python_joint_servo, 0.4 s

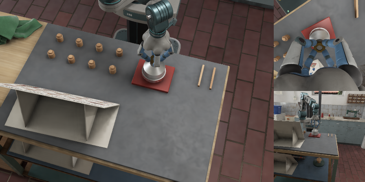R joints 33 -80 10 112 0 58 29, 435 159 149, 0 0 -100, 95 30 0, 30, tips 0 -24 158, 25 0 158, 0 25 158, -25 0 157. Torso joints 567. Base. Camera 1201 277 1238, -48 -12 -87, -25 97 0
arm.servo_j([0.581, -1.399, 0.179, 1.946, 0.005, 1.020, 0.504])
arm.gripper.move(0.030)
arm.move_thumb(0.000, -0.024, 0.158)
arm.move_index(0.025, 0.000, 0.158)
arm.move_middle(0.000, 0.025, 0.158)
arm.move_ring(-0.025, 0.000, 0.157)
torso.move(0.567)
base.move(0.000, 0.000, 0.000)

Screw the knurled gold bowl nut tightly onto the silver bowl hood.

arm.servo_j([0.591, -1.407, 0.184, 1.937, 0.001, 1.024, 1.481])
arm.gripper.move(0.016)
arm.move_thumb(0.000, -0.013, 0.153)
arm.move_index(0.011, 0.000, 0.151)
arm.move_middle(0.000, 0.010, 0.151)
arm.move_ring(-0.010, 0.000, 0.151)
